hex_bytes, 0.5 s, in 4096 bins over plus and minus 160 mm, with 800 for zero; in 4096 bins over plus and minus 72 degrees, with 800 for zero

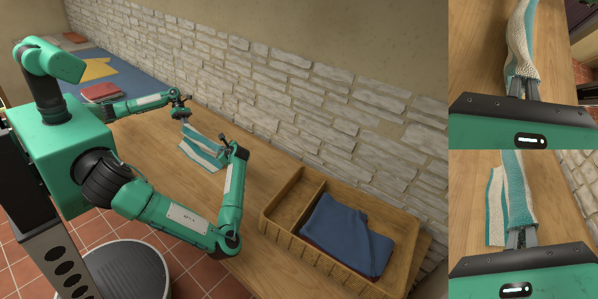R 15 804 1008, -35 53 77, 63 -47 61, 9. L -167 801 1188, 41 57 -71, -68 -33 -66, 8. Base. Camera 915, 2 62 79, 100 -4 0

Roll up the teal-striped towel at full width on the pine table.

61B9DC9EC8007E7801F3A7764B17FD8047F67FEFF9800800800
